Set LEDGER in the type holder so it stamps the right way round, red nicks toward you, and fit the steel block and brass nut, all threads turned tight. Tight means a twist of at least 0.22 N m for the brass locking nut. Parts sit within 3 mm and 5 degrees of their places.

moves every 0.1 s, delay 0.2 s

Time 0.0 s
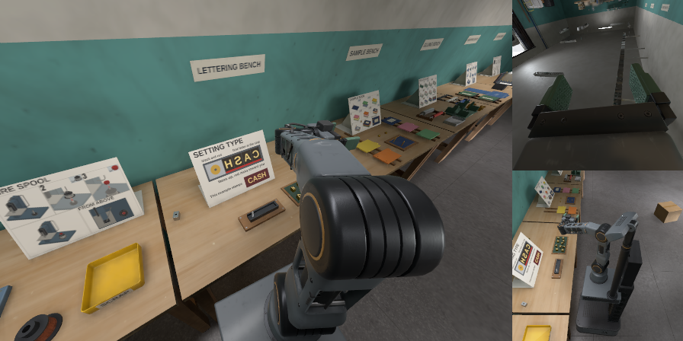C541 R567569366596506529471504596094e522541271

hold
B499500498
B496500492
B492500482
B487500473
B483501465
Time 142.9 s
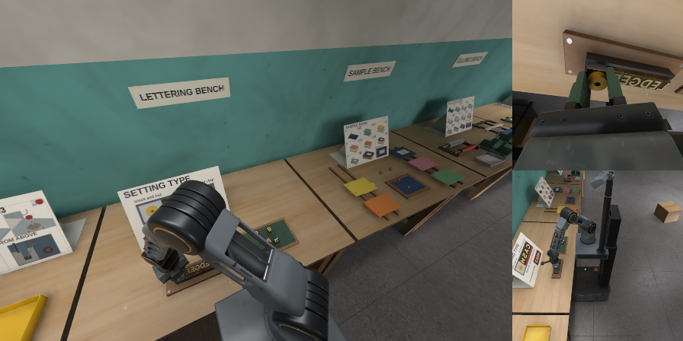C541 R423684306500600500577500564028e469565289

R500499500500547500500
R500499500500546500500
R500499500500547499500
R500499500500547499500
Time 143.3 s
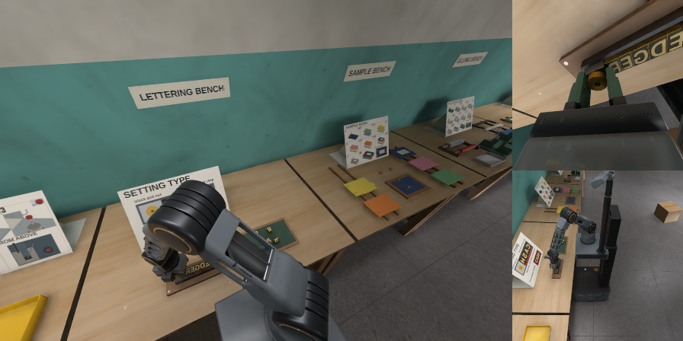C541 R423684306500600500600500497028e469565289

R500499500500548499500
R500499500500543499500
R500499500500535499500
R500499500500523499500
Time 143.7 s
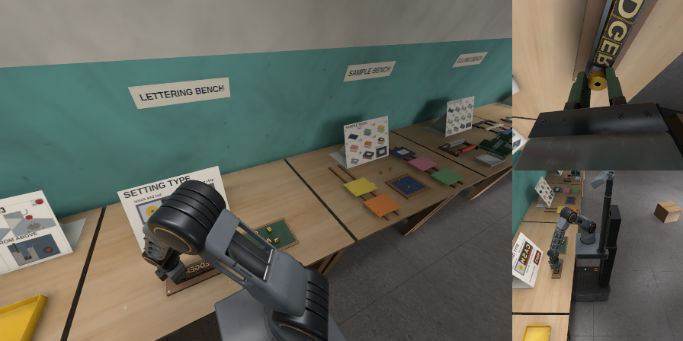C541 R423684306500600500573500432028e469565289

R500499500500511500500
hold
hold
R500499500500501500514
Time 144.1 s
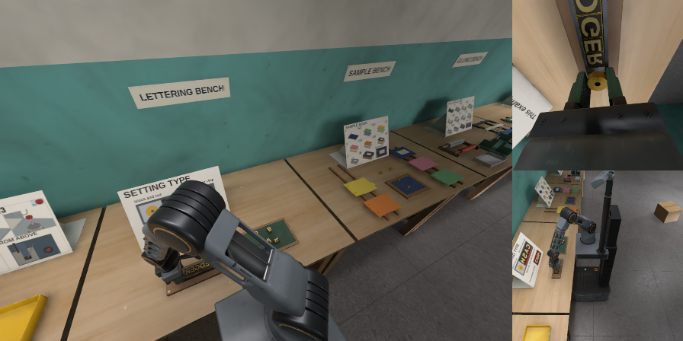C541 R423684306500600500545500411028e469565289

hold
hold
hold
hold
hold
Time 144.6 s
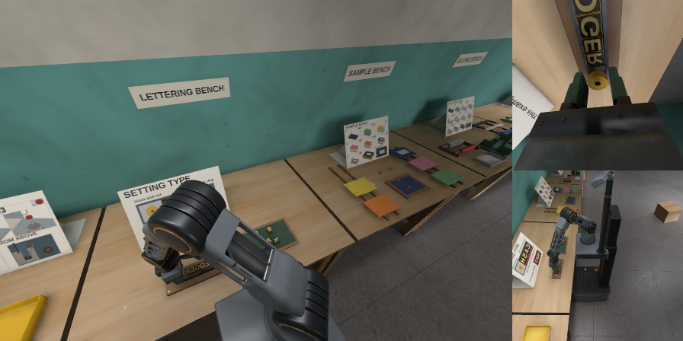C541 R422684306500600500544500410036e469565289

R501499500
R501492500
R501483500500500500518
R506475498501500503500
R512470496503500507500
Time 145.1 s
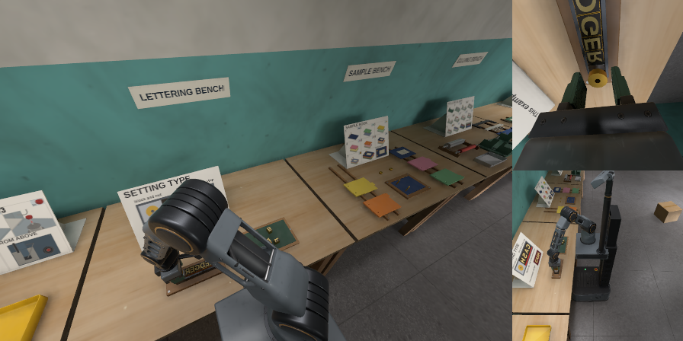C541 R423681306500600500543500410042e470564289

R519466494504500511500
R523465492504500513500
R523469492504500512500
R519475494504500511500
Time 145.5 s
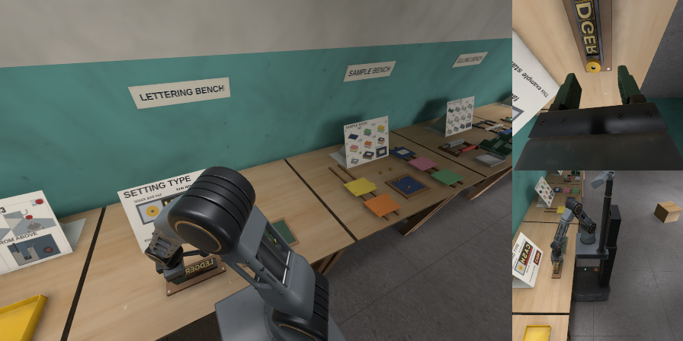C541 R429667303487599505543510410060e482553285

R513481495503500508500
R509487497502500505500
R505494499
hold
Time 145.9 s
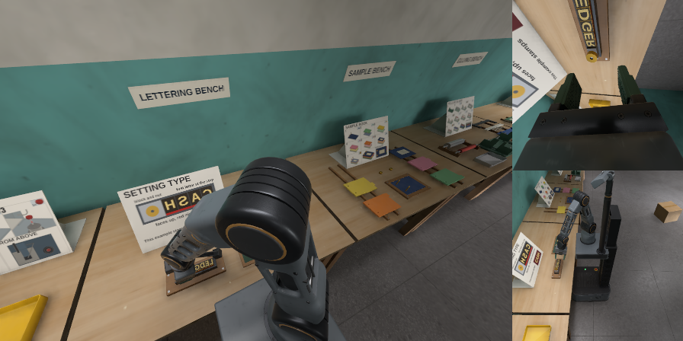C541 R436657301473596510541520411060e500544278

R500500500
hold
hold
hold
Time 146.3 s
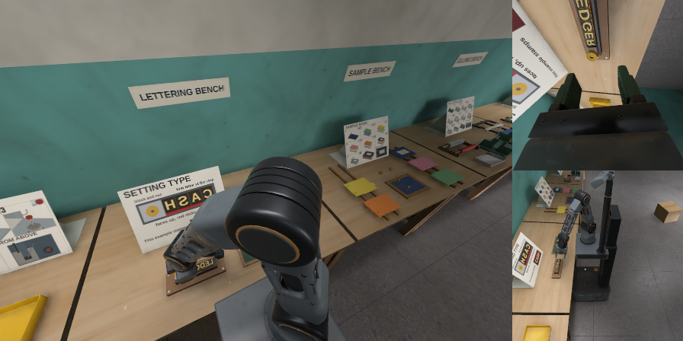C541 R438656301471595510540522411060e503544277

hold
hold
hold
hold
